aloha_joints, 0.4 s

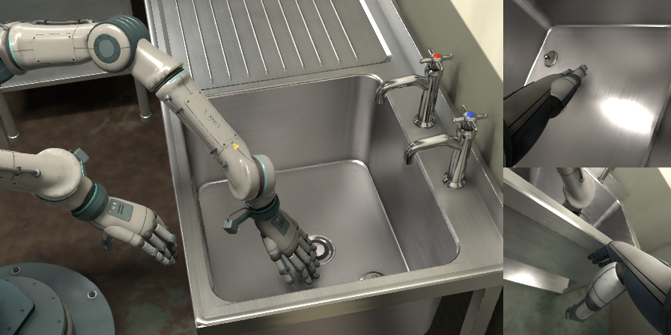R joints 153 13 36 118 91 30 -116, 500 0 205, 0 0 -100, 95 32 0, 93, tips 15 -10 122, 21 103 119, 4 105 123, -13 105 119, -28 101 98. L joints 110 12 23 61 -27 -47 36, 659 170 30, -36 -2 -93, -93 -3 36, 26, tips 55 -104 74, 27 -140 92, 5 -149 97, -17 -141 93, -40 -121 80. Torso joints 526. Camera 1021 -629 1252, -29 61 -73, 92 40 -3
[1.917, 0.202, 0.403, 1.065, -0.469, -0.817, 0.629, 0.28, 0.055, -0.104, 0.074, 0.027, -0.140, 0.092, 0.005, -0.149, 0.097, -0.017, -0.141, 0.093, -0.040, -0.121, 0.080, 2.673, 0.220, 0.624, 2.063, 1.592, 0.526, -2.017, 1.00, 0.015, -0.010, 0.122, 0.021, 0.103, 0.119, 0.004, 0.105, 0.123, -0.013, 0.105, 0.119, -0.028, 0.101, 0.098, 0.526]

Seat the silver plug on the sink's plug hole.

[1.921, 0.201, 0.399, 1.060, -0.479, -0.804, 0.629, 0.28, 0.055, -0.104, 0.074, 0.027, -0.140, 0.092, 0.004, -0.149, 0.097, -0.017, -0.141, 0.093, -0.040, -0.121, 0.080, 2.673, 0.220, 0.623, 2.064, 1.592, 0.526, -2.016, 1.00, 0.015, -0.010, 0.122, 0.021, 0.103, 0.119, 0.004, 0.105, 0.123, -0.013, 0.105, 0.119, -0.028, 0.101, 0.098, 0.526]
